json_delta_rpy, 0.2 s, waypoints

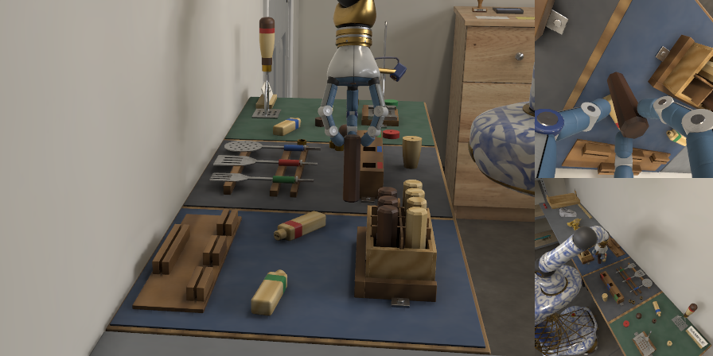R 432 129 140, -2 33 -94, -3 94 33, 31, tips 0 -23 147, 21 12 147, -21 12 147. Base. Camera 411 1467 512, 11 -94 -32, -99 -12 0

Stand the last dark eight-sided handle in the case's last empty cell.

{"arm": {"position": {"x": -2.0, "y": 6.9, "z": 2.8}, "rotation": {"roll": 0.0, "pitch": 0.0, "yaw": 2.0}, "grip": 0.11, "index": {"index_x": -4.4, "index_y": -0.3, "index_z": -1.2}, "middle": {"middle_x": 5.0, "middle_y": -1.0, "middle_z": -2.0}}, "base": {"forward": -0.1, "left": 0.0, "turn_left": 0.0}}
